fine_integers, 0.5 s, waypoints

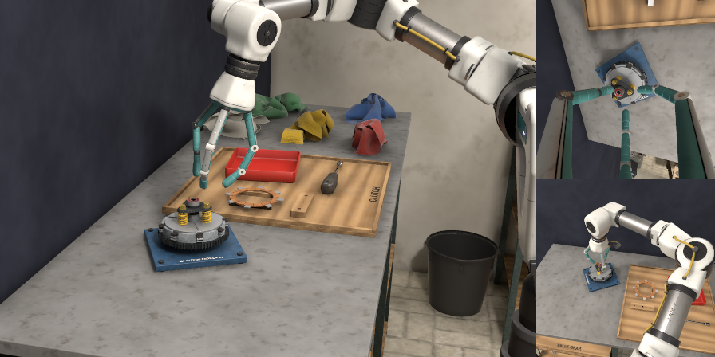R 634 -4 144, 25 9 -96, -83 52 -17, 52, tips 0 -33 199, 28 16 199, -28 16 199. Base. Camera 274 1241 609, 18 -92 -34, -98 -20 2
63402,-399,14449,-14130,25037,-681,5242,0,-3300,19932,2804,1629,19944,-2800,1630,19945,0,0,0

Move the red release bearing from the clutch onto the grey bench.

66237,983,13052,-21710,22611,7,4509,0,-2906,19984,2515,1478,19955,-2509,1481,19956,1,1,-2
